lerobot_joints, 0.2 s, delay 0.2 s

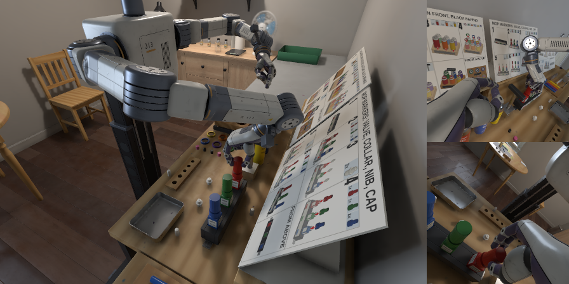R joints 92 23 -108 69 123 -103 -140, 521 -156 149, 0 2 -100, -100 -7 0, 21, tips 14 29 124, 24 64 125, 6 65 125, -10 43 56, -22 42 51. L joints 91 76 -95 121 121 -33 24, 456 154 284, -26 -72 -64, -94 34 0, 0, tips 33 -78 95, 28 -110 121, 5 -40 64, -9 -38 59, -22 -37 55. Torso joints 779. Base. Camera 684 -635 601, -37 71 -60, 89 46 -1
{"right_j1.pos": 92.3, "right_j2.pos": 23.0, "right_j3.pos": -108.4, "right_j4.pos": 69.1, "right_j5.pos": 123.0, "right_j6.pos": -102.7, "right_j7.pos": -140.2, "right_grip.pos": 22, "right_thumb_x.pos": 14.4, "right_thumb_y.pos": 29.0, "right_thumb_z.pos": 124.1, "right_index_x.pos": 24.2, "right_index_y.pos": 63.9, "right_index_z.pos": 124.9, "right_middle_x.pos": 5.9, "right_middle_y.pos": 65.4, "right_middle_z.pos": 125.2, "right_ring_x.pos": -10.1, "right_ring_y.pos": 43.4, "right_ring_z.pos": 55.7, "right_little_x.pos": -22.0, "right_little_y.pos": 41.7, "right_little_z.pos": 50.6, "left_j1.pos": 90.6, "left_j2.pos": 76.0, "left_j3.pos": -94.9, "left_j4.pos": 120.9, "left_j5.pos": 121.2, "left_j6.pos": -33.2, "left_j7.pos": 23.5, "left_grip.pos": 0, "left_thumb_x.pos": 33.0, "left_thumb_y.pos": -78.1, "left_thumb_z.pos": 94.6, "left_index_x.pos": 28.4, "left_index_y.pos": -110.4, "left_index_z.pos": 121.4, "left_middle_x.pos": 5.3, "left_middle_y.pos": -40.5, "left_middle_z.pos": 64.3, "left_ring_x.pos": -9.5, "left_ring_y.pos": -37.8, "left_ring_z.pos": 58.7, "left_little_x.pos": -21.8, "left_little_y.pos": -37.2, "left_little_z.pos": 54.7, "t1.pos": 779.5, "forward.pos": 0.0, "left.pos": 0.0, "turn_left.pos": 0.0}

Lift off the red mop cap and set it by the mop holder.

{"right_j1.pos": 93.7, "right_j2.pos": 20.8, "right_j3.pos": -109.1, "right_j4.pos": 70.7, "right_j5.pos": 117.7, "right_j6.pos": -106.7, "right_j7.pos": -149.8, "right_grip.pos": 5, "right_thumb_x.pos": 15.1, "right_thumb_y.pos": 44.4, "right_thumb_z.pos": 119.9, "right_index_x.pos": 23.0, "right_index_y.pos": 57.4, "right_index_z.pos": 123.1, "right_middle_x.pos": 5.7, "right_middle_y.pos": 56.6, "right_middle_z.pos": 122.0, "right_ring_x.pos": -10.2, "right_ring_y.pos": 43.6, "right_ring_z.pos": 55.6, "right_little_x.pos": -21.6, "right_little_y.pos": 41.7, "right_little_z.pos": 50.5, "left_j1.pos": 90.6, "left_j2.pos": 76.0, "left_j3.pos": -94.9, "left_j4.pos": 120.9, "left_j5.pos": 121.3, "left_j6.pos": -33.2, "left_j7.pos": 23.4, "left_grip.pos": 0, "left_thumb_x.pos": 33.1, "left_thumb_y.pos": -78.1, "left_thumb_z.pos": 94.6, "left_index_x.pos": 28.4, "left_index_y.pos": -110.6, "left_index_z.pos": 121.2, "left_middle_x.pos": 5.4, "left_middle_y.pos": -40.5, "left_middle_z.pos": 64.2, "left_ring_x.pos": -9.6, "left_ring_y.pos": -37.5, "left_ring_z.pos": 58.2, "left_little_x.pos": -21.9, "left_little_y.pos": -37.1, "left_little_z.pos": 54.5, "t1.pos": 779.9, "forward.pos": 0.0, "left.pos": 0.1, "turn_left.pos": 0.0}
